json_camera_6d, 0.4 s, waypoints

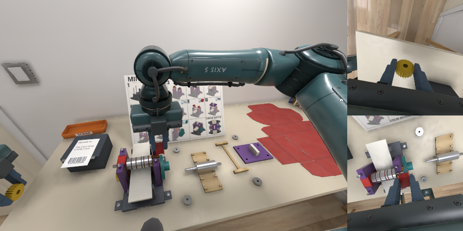R -39 81 351, -1 82 57, 98 -10 16, 21. L -422 200 333, 0 81 58, -19 -57 80, 37. Base. Head -8 35. Camera 1305, 0 -82 -57
{"right": {"position": [-0.039, 0.081, 0.351], "rotation": [-0.192, -0.561, 0.805, 0.981, -0.102, 0.163], "gripper": 0.021}, "left": {"position": [-0.422, 0.200, 0.333], "rotation": [-0.982, 0.112, -0.154, -0.190, -0.569, 0.800], "gripper": 0.037}, "base": [0.000, 0.000, 0.000], "head": [-0.139, 0.609]}

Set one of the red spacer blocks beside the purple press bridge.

{"right": {"position": [0.121, 0.065, 0.356], "rotation": [-0.192, -0.560, 0.806, 0.981, -0.103, 0.162], "gripper": 0.000}, "left": {"position": [-0.422, 0.199, 0.333], "rotation": [-0.982, 0.111, -0.155, -0.191, -0.569, 0.800], "gripper": 0.000}, "base": [0.000, 0.000, 0.000], "head": [-0.140, 0.608]}
